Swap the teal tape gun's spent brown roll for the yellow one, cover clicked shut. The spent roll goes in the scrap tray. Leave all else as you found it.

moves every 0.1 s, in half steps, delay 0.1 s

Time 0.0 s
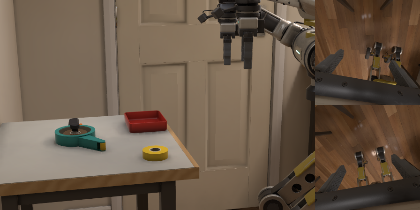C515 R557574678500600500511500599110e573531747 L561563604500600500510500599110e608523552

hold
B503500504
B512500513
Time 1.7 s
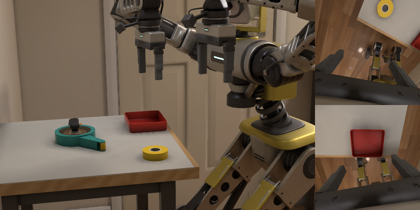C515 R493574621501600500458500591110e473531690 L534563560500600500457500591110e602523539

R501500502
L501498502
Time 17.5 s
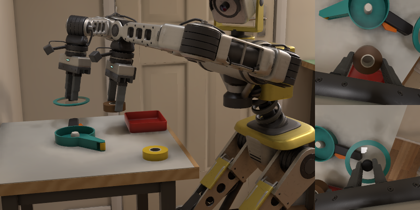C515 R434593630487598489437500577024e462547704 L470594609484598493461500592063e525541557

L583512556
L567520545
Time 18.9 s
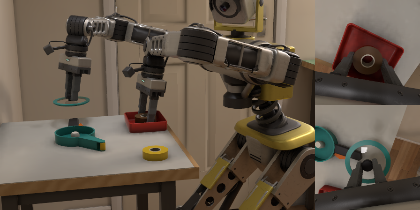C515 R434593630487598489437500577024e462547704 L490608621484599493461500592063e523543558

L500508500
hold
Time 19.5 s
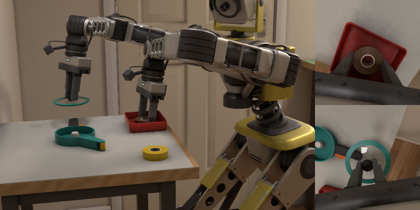C515 R434593630487598489437500577024e462547704 L490610621484599493461500592063e523544558

L500500500500500500510
L500500500500500500508
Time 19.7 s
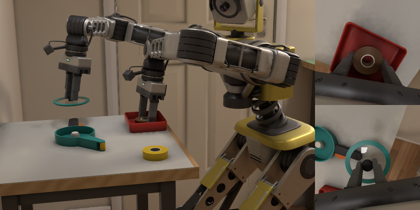C515 R434593630487598489437500577024e462547704 L490610621484599493461500592065e523544558

hold
hold
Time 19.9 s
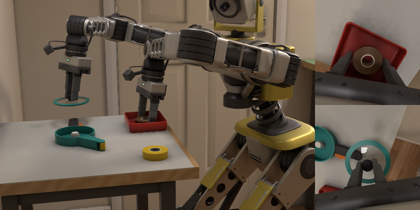C515 R434593630487598489437500577024e462547704 L490610621484599493461500592071e523544558

L500490500
L500470500
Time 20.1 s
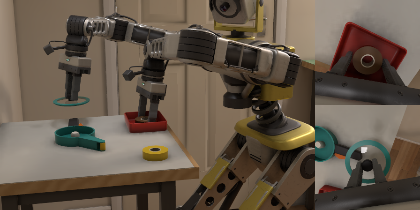C515 R434593630487598489437500577024e462547704 L490610622484599493461500592071e523544558

L500452491
L502442475
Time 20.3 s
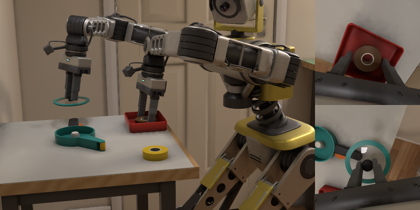C515 R434593630487598489437500577024e462547704 L490606621484599493461500592071e523543558

L505450450
L508468423
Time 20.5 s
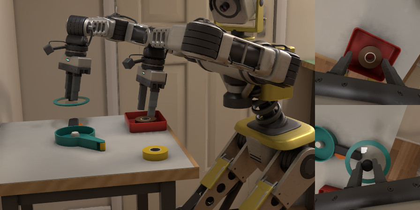C515 R434593630487598489437500577024e462547704 L490599618484599493461500592071e526540556

L511486404
L513496394
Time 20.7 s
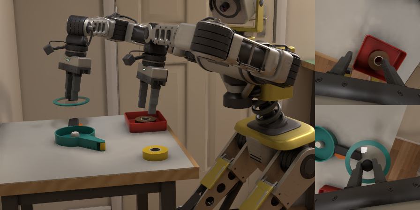C515 R434593630487598489437500577024e462547704 L491597609484599494461500592071e531540550

L513500390500500500507e579516431
L513500390e582516438
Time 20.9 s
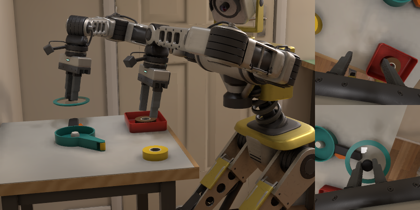C515 R434593630487598489437500577024e462547704 L492596597484599494461500592072e539541542

L511500390e578520449
L511502390e577524456
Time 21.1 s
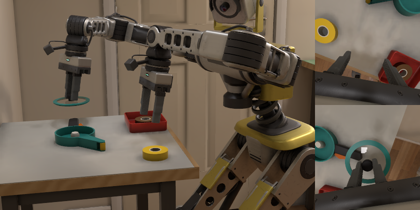C515 R434593630487598489437500577024e462547704 L494596585484599494462499592078e548543535

L511502390e576524463
L513504390e572522471
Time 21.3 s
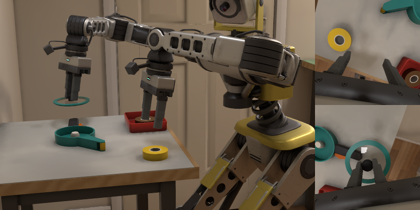C515 R434593630487598489437500577024e462547704 L495597573484599494462499592078e556546530

L512512406
L507520436
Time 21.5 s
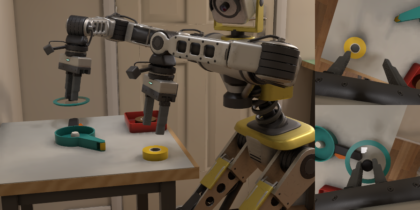C515 R434593630487598489437500577024e462547704 L496597561484599494461499592078e564548527

R500500500 L503518466
L501510487
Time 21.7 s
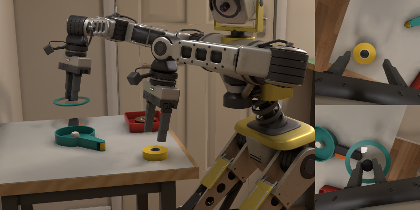C515 R434593630487598489437500577024e462547704 L497600556484599494461499592078e569551525

hold
hold
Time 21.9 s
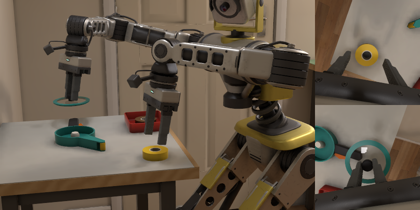C515 R434593630487598489437500577024e462547704 L497600555484599494461500592078e570551525

hold
L500514500
L500530500
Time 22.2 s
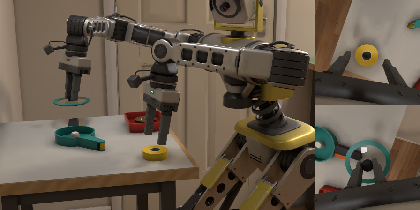C515 R434593630487598489437500577024e462547704 L497600555484599494461500592078e570551525

L500542500
L500544500
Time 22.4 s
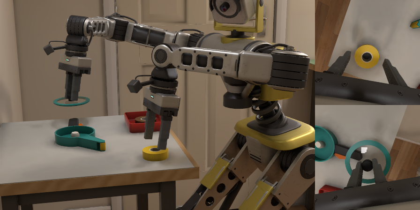C515 R434593630487598489437500577024e462547704 L497604555484599494461500592078e570553525

L500534500
L500520500
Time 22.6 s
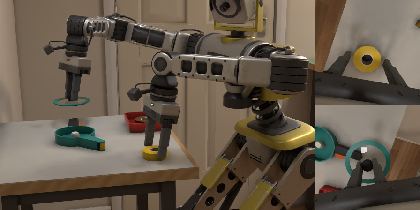C515 R434593630487598489437500577024e462547704 L497609555484599494461500592078e569555524

L500508500
hold
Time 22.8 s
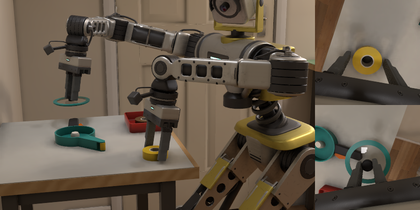C515 R434593630487598489437500577024e462547704 L497611555484599494461500592078e569555524

hold
L500500500500500500481
hold
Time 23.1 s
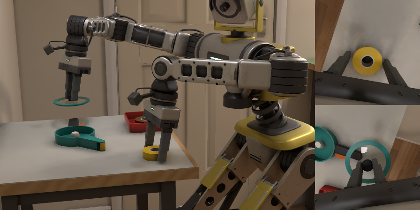C515 R434593630487598489437500577024e462547704 L497611555484599494461500592078e569556524

hold
hold
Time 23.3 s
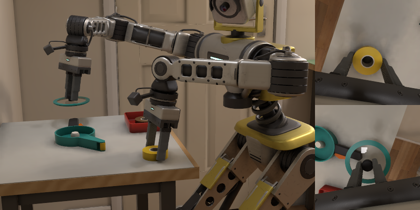C515 R434593630487598489437500577024e462547704 L497611555484599494461500592063e569556524

L500496500
L500480500500500500495
L496458502
